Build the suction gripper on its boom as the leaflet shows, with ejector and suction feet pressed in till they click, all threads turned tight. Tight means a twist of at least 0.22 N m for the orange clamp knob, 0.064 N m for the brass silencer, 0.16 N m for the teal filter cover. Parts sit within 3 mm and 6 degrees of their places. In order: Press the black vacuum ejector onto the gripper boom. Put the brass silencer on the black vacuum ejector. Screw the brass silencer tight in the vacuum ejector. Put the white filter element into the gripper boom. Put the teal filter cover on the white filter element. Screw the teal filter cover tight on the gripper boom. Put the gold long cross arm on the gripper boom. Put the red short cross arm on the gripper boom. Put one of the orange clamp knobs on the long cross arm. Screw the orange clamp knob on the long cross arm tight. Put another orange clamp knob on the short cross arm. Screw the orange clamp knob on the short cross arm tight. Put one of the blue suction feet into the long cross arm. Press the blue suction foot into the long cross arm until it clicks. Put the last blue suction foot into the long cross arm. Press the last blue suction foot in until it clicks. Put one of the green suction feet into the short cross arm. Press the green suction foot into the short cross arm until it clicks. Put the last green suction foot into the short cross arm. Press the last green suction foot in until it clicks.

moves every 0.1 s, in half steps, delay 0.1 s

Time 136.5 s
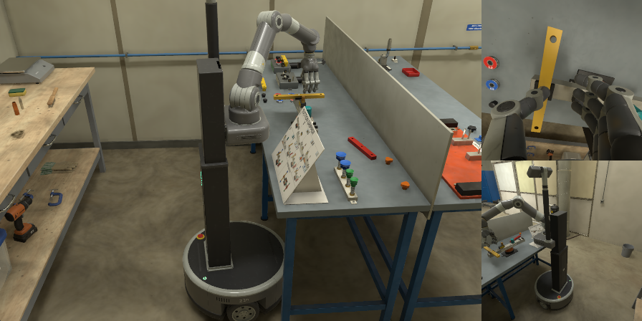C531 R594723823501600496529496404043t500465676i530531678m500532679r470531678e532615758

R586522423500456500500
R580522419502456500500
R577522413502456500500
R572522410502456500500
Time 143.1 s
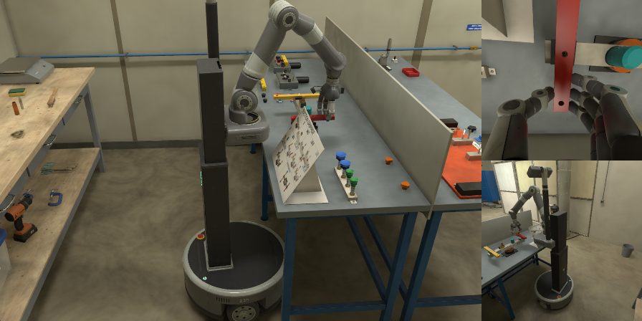C531 R605726740496600504493495600024t500476675i530523678m500523677r470522677e541595700

R500500500
R498502502498500500500
R498504502498498498500
R498504502500498498500
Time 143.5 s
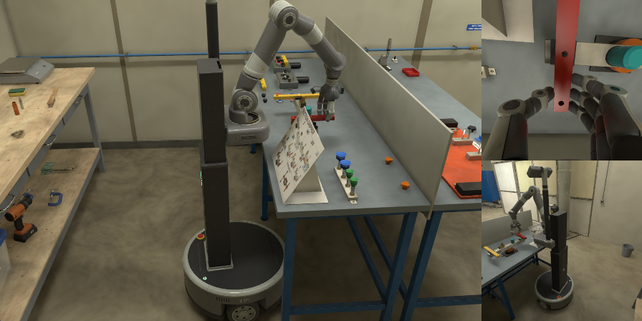C531 R605727741497600504492496600024t500476675i530523678m500523677r470522677e541595700

R500504500
R500506498500500500500t500524490i500483494r500485496
R500508500
R500508500
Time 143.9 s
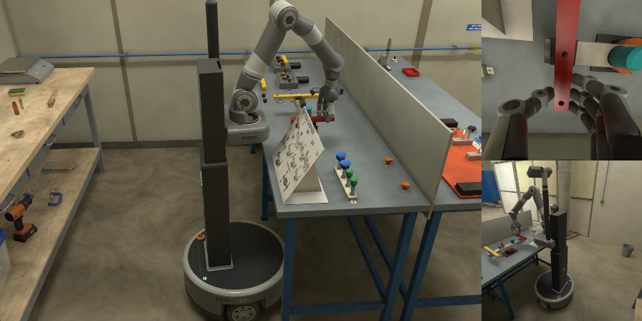C531 R605729741498600504492496600024t500476675i530523678m500523677r470522678e541595700

R500508500
R500508500
R500508500
R500508500
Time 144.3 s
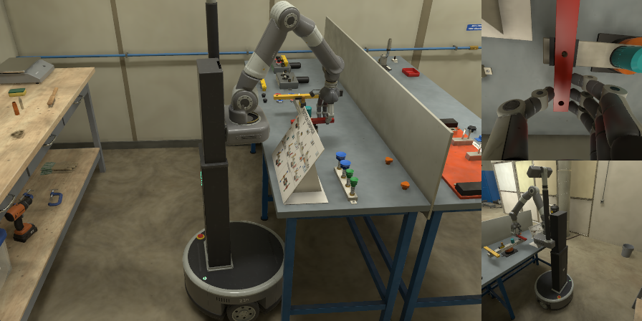C531 R605731741498600504492496600024t500476675i530523678m500523677r470522678e543596700

R500508498
R500508498
R500508500
R500506500
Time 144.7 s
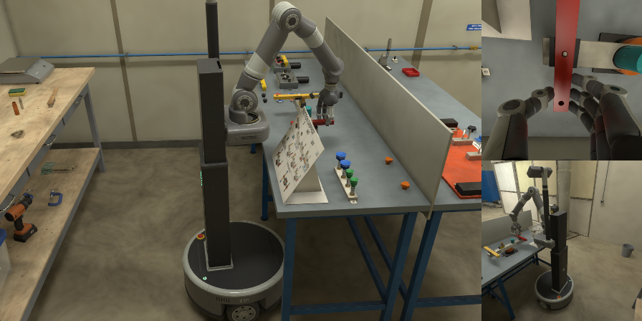C531 R605734741498600504492496600024t500476675i530523678m500523677r470522678e545597701

R500506500
R500508500
R500508500t500523491i500484494r500486496
R500508500
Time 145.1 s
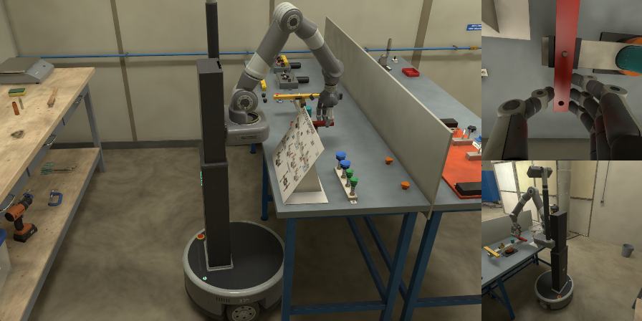C531 R605736741498600504492496600024t500476675i530523678m500523677r470522678e546597701

hold
hold
hold
R498502500500500500500t500517494i500488496m500490497r500489497
Rt500506498i500496499m500497499r500496499
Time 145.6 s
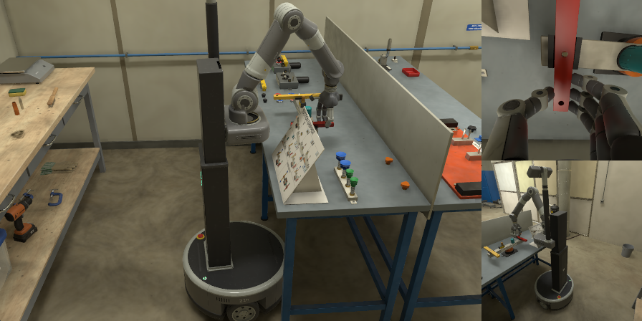C531 R605736741498600504492496600024t500476675i530523678m500523677r470523678e546598701

Rt500499500i500501500m500501500r500501500
Rt500498500i500502500m500502500r500502500
Rt500497500i500503500m500503500r500503500
Rt500496500i500504500m500504500r500504500
Rt500493501i500506500m500505500r500507500
